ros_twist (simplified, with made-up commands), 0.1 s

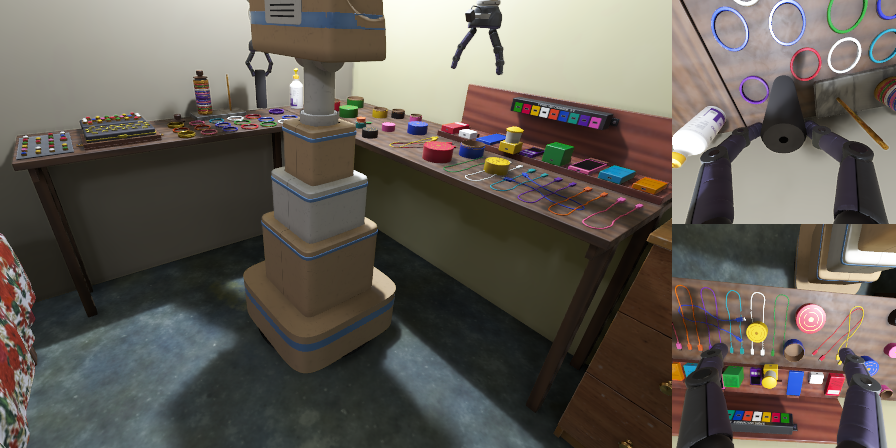R 307 -337 1035, 0 0 -100, 0 100 0, 126, tips 0 -74 146, 0 74 147. L 119 633 919, 4 19 -98, -98 22 1, 43, tips 0 30 146, 0 -30 146. Base. Camera -699 -987 1142, 54 68 -49, 79 -61 3

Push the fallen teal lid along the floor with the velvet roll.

right_twist: {linear: {x: -0.004, y: 0.000, z: 0.001}, angular: {x: 0.00, y: 0.00, z: 0.00}}
right_gripper: {position: 0.126}
right_thumb: {thumb_x: 0.000, thumb_y: 0.000, thumb_z: 0.000}
right_index: {index_x: 0.000, index_y: 0.000, index_z: 0.000}
left_twist: {linear: {x: -0.004, y: 0.000, z: 0.000}, angular: {x: 0.00, y: 0.00, z: 0.00}}
left_gripper: {position: 0.028}
left_thumb: {thumb_x: 0.000, thumb_y: 0.000, thumb_z: 0.000}
left_index: {index_x: 0.000, index_y: 0.000, index_z: 0.000}
cmd_vel: {linear: {x: -0.073, y: -0.023}, angular: {z: -0.10}}
